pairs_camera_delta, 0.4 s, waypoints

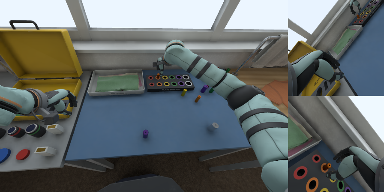R 91 -143 630, -4 61 79, -14 -79 60, 40, tips 12 13 105, 18 66 106, 3 66 105. L -260 45 388, -3 61 79, -4 79 -61, 20, tips 13 -23 105, 18 -55 105, 3 -56 105. Base. Head -8 38. Camera 492, 4 -61 -79

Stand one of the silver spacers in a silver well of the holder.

R: position x=+87 y=+94 z=-75 rotation rx=+0.4 ry=-10.0 rz=-13.1 grip=+1 thumb thumb_x=+0 thumb_y=-1 thumb_z=+0 index index_x=+0 index_y=+0 index_z=+0 middle middle_x=+0 middle_y=+0 middle_z=+0 | L: position x=+1 y=+0 z=+0 grip=+1 thumb thumb_x=+0 thumb_y=+0 thumb_z=+0 middle middle_x=+0 middle_y=+0 middle_z=+0 | base forward=+0 left=+0 turn_left=+0.0 | head pan=-0.1 tilt=+0.1
